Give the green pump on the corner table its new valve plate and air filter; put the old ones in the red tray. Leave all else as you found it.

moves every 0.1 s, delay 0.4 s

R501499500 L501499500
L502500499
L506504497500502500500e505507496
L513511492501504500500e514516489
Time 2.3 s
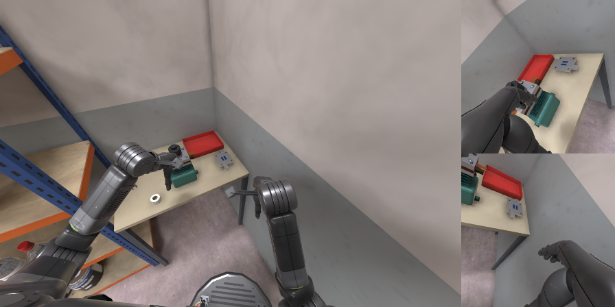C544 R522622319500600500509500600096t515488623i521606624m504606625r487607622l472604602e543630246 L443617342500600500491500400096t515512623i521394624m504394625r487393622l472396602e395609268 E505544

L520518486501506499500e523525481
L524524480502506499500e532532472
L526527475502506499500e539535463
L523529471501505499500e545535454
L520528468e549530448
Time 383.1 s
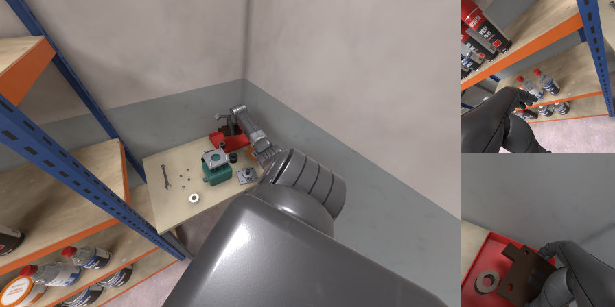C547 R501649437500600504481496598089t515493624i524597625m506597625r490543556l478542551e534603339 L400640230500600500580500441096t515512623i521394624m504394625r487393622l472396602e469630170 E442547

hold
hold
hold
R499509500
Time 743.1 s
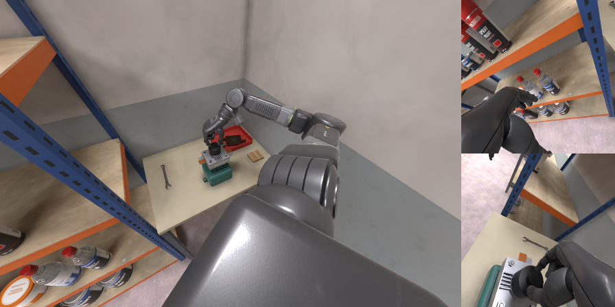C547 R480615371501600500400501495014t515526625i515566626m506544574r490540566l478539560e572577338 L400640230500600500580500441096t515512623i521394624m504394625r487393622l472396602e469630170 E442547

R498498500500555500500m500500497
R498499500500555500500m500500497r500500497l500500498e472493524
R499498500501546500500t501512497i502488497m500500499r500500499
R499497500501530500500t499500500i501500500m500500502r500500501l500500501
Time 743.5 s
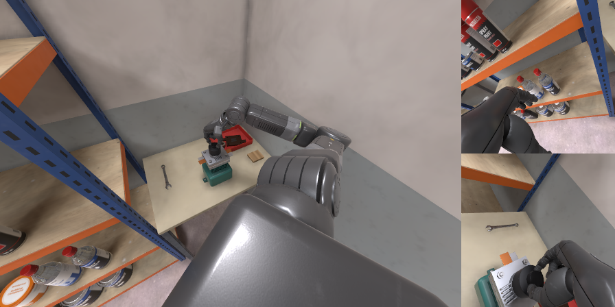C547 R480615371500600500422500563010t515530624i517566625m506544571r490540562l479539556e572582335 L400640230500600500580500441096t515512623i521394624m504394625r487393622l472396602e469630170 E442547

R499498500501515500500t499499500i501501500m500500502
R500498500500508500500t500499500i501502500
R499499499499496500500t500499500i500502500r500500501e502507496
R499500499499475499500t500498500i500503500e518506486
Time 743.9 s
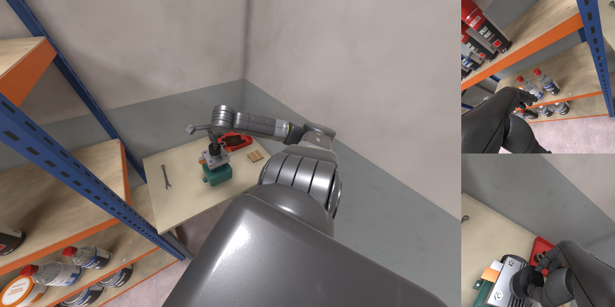C547 R480615371500600500477500597011t515529624i515566625m506544568r490540560l479540554e563581343 L400640230500600500580500441096t515512623i521394624m504394625r487393622l472396602e469630170 E442547

R499500499500456499500t501495500i500504500m500500502r500500502l500500502
R500499500500447500500
R500499500500444500500i499502500m500500504r500500502
R499499500500444500500r500500502l500500502
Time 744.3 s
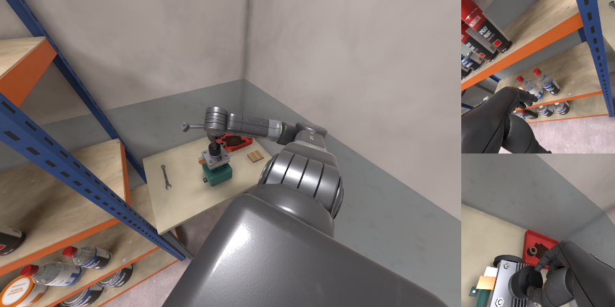C547 R480615371500600500474500597015t514527624i516569625m506544570r490540562l479540555e563583341 L400640230500600500580500441096t515512623i521394624m504394625r487393622l472396602e469630170 E442547

R498499500500444500500r500500502
R498499501500444500500r500500502e497488509
R498499500500444501500
R498498500500453501500l501499501
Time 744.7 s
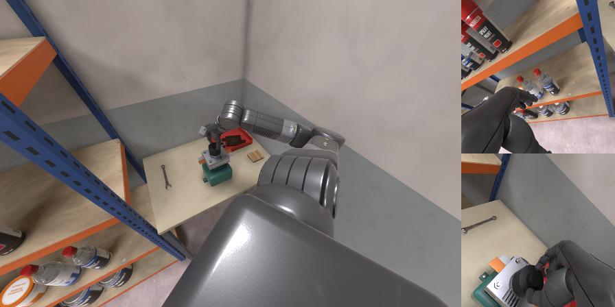C547 R480615371501600500417501556021t515522624i515572625m506544573r490540564l478540558e573581335 L400640230500600500580500441096t515512623i521394624m504394625r487393622l472396602e469630170 E442547

R499498499500472501500
R499499499
hold
hold
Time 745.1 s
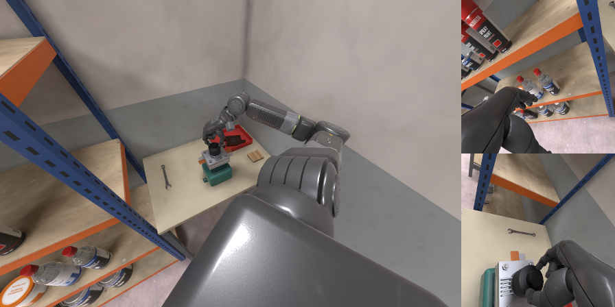C547 R480615371500600501401501488021t515522624i515572625m506544574r490540566l478539559e570575340 L400640230500600500580500441096t515512623i521394624m504394625r487393622l472396602e469630170 E442547

R499500499500497499500t500503500i500498500
R499500500500494499500t500505500i500495500
Rt500505500i500495500
Rt500505500i500495500
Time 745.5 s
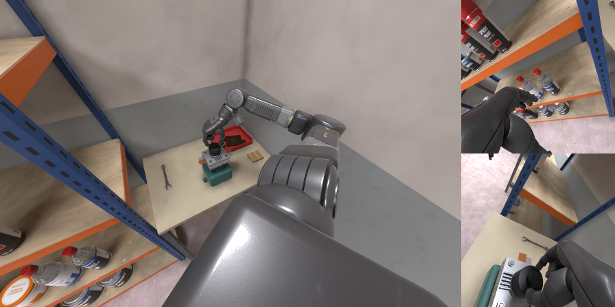C547 R480615371500600501402500479021t515522624i515572625m506544574r490540566l479539560e569574341 L400640230500600500580500441096t515512623i521394624m504394625r487393622l472396602e469630170 E442547

Rt500505500i500495500
Rt500501500i500498500
Rt501511497i502488497m500500499r500500499l500501499
Rt502521493i503478492m500500497r500500497l500500497
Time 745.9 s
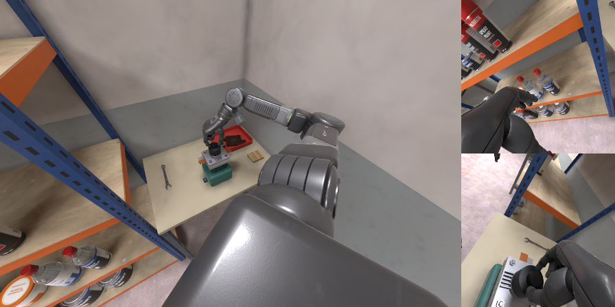C547 R480615371501600501403501474015t515526625i515568626m506544574r490540566l479539560e568573342 L400640230500600500580500441096t515512623i521394624m504394625r487393622l472396602e469630170 E442547

Rt503528489i505472488
Ri504473489m500500497r500500497l501500497
Rt503528490i501472489m500500497r500500497l501501497
R498499498500508500500t509526490m500500497r500500497
R498499501500523500500i504473490m500500497r500500497l500500498
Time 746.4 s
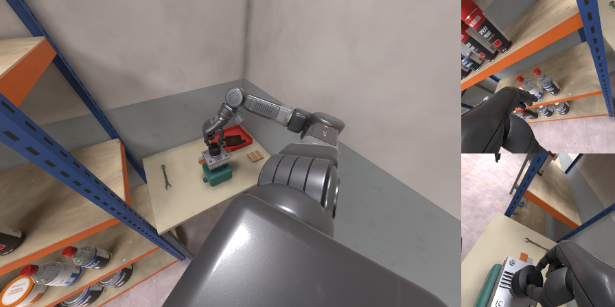C547 R480615371501600501403501474009t513530624i525564625m506544571r490540563l479539557e568573342 L400640230500600500580500441096t515512623i521394624m504394625r487393622l472396602e469630170 E442547

R498499502500536500500t506525491i504477491m500500497r500500497l500500498
R499499501501541500500t502517495i502485495m500500497l500500498
R499499500501542500500t500512497i501488497m500500497r500501497l500501498
R498499500501542501500m500500497
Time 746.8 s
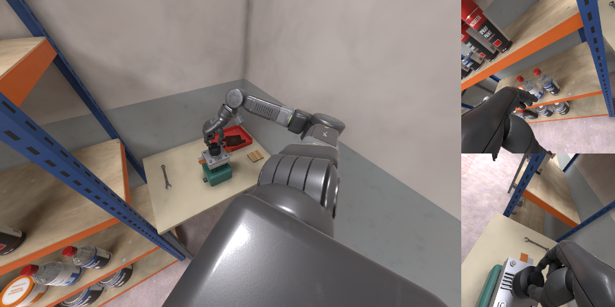C547 R480615371501600500401501486010t516529624i515565625m507544568r490540560l479540554e570575341 L400640230500600500580500441096t515512623i521394624m504394625r487393622l472396602e469630170 E442547

R498499500500543501500i502486496m500501498l500501499
R499499500500542500500r499501499l500501499
R499499501500542500500t500514496i502485496
R499499500501542499500t500513496i502486496r499502499e486491516
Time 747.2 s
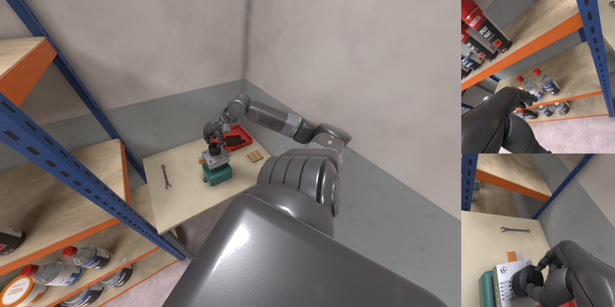C547 R480615371501600500408500539011t517529624i515566626m507544564r491541557l479540552e574580335 L400640230500600500580500441096t515512623i521394624m504394625r487393622l472396602e469630170 E442547

R499499500501543500500
R499499500500543500500
R499499500500534500500t500515496i502483495
R500498500500519500500t500512497i502486496
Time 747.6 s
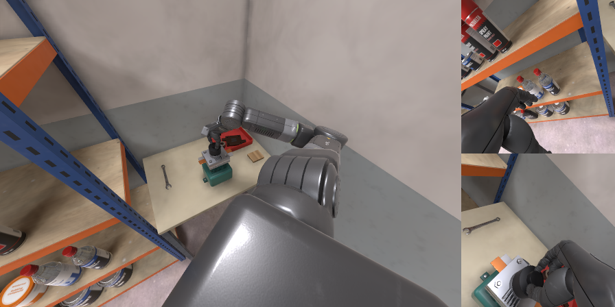C547 R480615371500600500442500582012t516529624i515566626m507545563r490542556l478541551e571581338 L400640230500600500580500441096t515512623i521394624m504394625r487393622l472396602e469630170 E442547

R500498500
Rt500514496i502485496
Rt500518495i503483495
R499499499500500500500t500520493i503480493
